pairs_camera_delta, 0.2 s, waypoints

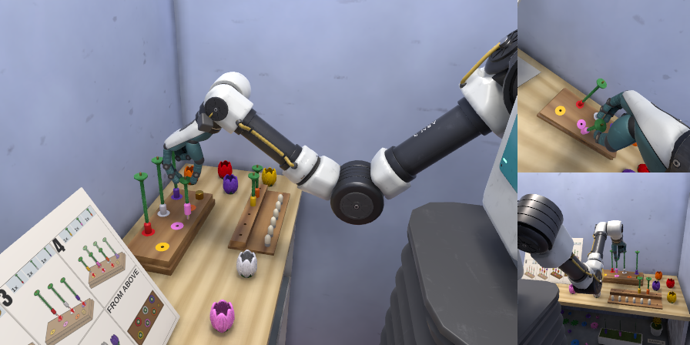R -164 10 867, -2 88 47, -98 -12 18, 22, tips 15 27 124, 24 63 125, 6 64 125, -10 41 62, -21 39 56. Base. Camera 597, 3 -88 -48

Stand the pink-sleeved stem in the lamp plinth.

position x=-24 y=+6 z=+1 rotation rx=+0.3 ry=+0.3 rz=+0.5 grip=-15 thumb thumb_x=+0 thumb_y=+4 thumb_z=-1 index index_x=+0 index_y=-2 index_z=-1 middle middle_x=+0 middle_y=-2 middle_z=-1 ring ring_x=+0 ring_y=+0 ring_z=+0 little little_x=+0 little_y=+0 little_z=+0 | base forward=+0 left=+0 turn_left=+0.0
